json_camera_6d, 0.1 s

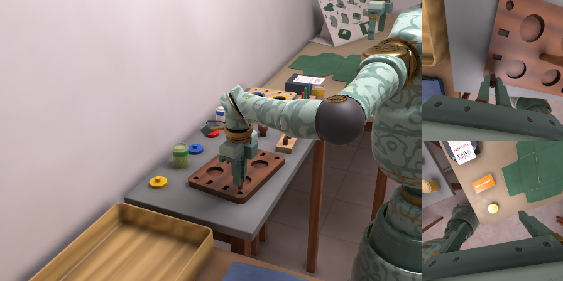R 626 -412 1712, 6 88 48, 57 -42 71, 110. L 73 99 1165, 5 88 47, 56 -41 71, 13. Base. Camera 705, -5 -88 -47
{"right": {"position": [0.626, -0.412, 1.712], "rotation": [-0.821, -0.230, 0.522, 0.568, -0.420, 0.707], "gripper": 0.110}, "left": {"position": [0.073, 0.099, 1.165], "rotation": [-0.824, -0.230, 0.518, 0.564, -0.415, 0.714], "gripper": 0.013}, "base": [0.000, 0.000, 0.000]}

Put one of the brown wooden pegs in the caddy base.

{"right": {"position": [0.626, -0.412, 1.713], "rotation": [-0.821, -0.230, 0.523, 0.568, -0.421, 0.707], "gripper": 0.110}, "left": {"position": [0.073, 0.103, 1.165], "rotation": [-0.821, -0.233, 0.521, 0.568, -0.410, 0.713], "gripper": 0.007}, "base": [0.000, 0.000, -0.001]}
